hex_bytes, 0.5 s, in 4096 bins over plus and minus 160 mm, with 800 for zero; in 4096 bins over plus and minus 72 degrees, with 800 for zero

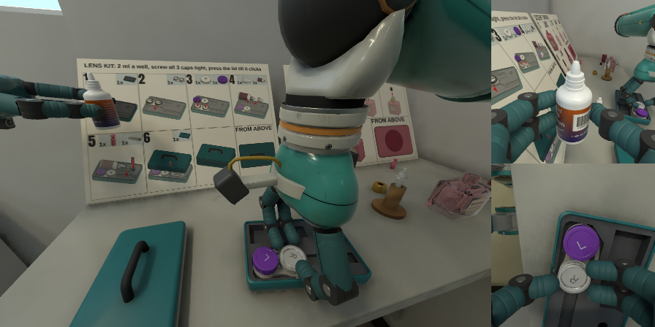R 57 189 129, 0 100 0, -29 0 96, 22, tips 0 -20 130, 12 19 131, -12 20 131. L -224 33 260, 94 18 30, 30 1 -95, 26, tips 0 22 145, 12 -21 146, -12 -21 146. Base. Head -14 26. Camera 217, 0 44 90, 100 0 0

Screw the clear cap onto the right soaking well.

800800800800800800F1A8008277D58007CE7E18007CC7E1800800800800800800E94800800800800800800800800800800800800800800
